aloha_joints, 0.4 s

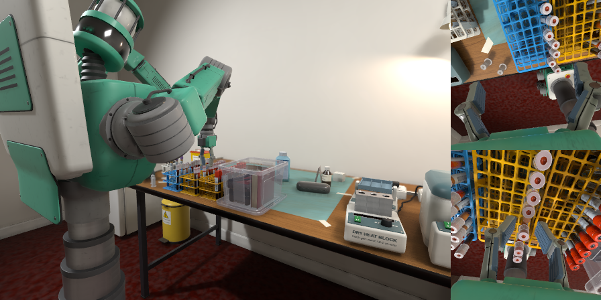R joints 121 -16 38 62 -27 -63 46, 557 53 883, 0 0 -100, 1 -100 0, 32. L joints 148 -2 9 99 -4 -49 11, 513 219 948, 0 0 -100, 0 -100 0, 116. Torso joints 223. Base. Camera -270 -650 1099, 80 58 -14, 59 -81 1
[2.581, -0.040, 0.156, 1.733, -0.068, -0.848, 0.198, 1.00, 2.108, -0.287, 0.658, 1.086, -0.479, -1.097, 0.809, 0.27, 0.223, 0.000, 0.000, 0.000]

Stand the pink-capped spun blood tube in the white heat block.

[2.582, -0.040, 0.156, 1.734, -0.068, -0.847, 0.198, 1.00, 2.068, -0.299, 0.631, 1.093, -0.487, -1.046, 0.814, 0.27, 0.224, 0.000, 0.000, 0.000]
